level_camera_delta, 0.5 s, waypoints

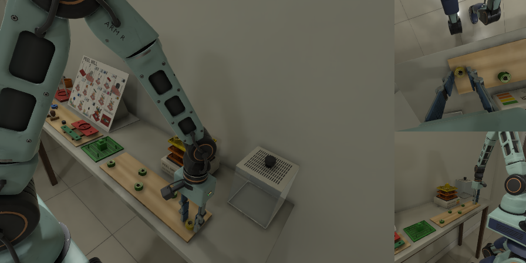R 26 561 387, 0 100 0, -78 0 63, 39. Base. Camera 1401, 4 54 84, 100 -8 0

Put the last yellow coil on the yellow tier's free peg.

R500492501500500500489 B500500500
